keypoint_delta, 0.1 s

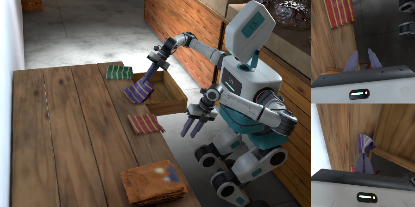R -9 979 1781, -53 77 -35, 75 62 24, 4. L 202 983 1313, -32 94 11, 91 28 30, 40. Base. Camera 1864, 3 53 85, 100 -6 0

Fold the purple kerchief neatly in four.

R504476503503503503511507506 L500500500 B500500500
